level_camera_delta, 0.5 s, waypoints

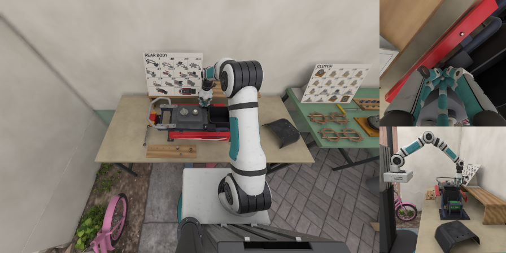R 111 712 664, 0 100 0, -14 0 -99, 11, tips 0 -15 147, 13 -4 148, 8 11 147, -7 10 148, -12 -4 148. Base. Head 0 57. Camera 906, 0 84 54, 100 0 0

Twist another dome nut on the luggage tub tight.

R500501500500504500489t500509496i488504493m493491493r508489492l515505492 B500500500
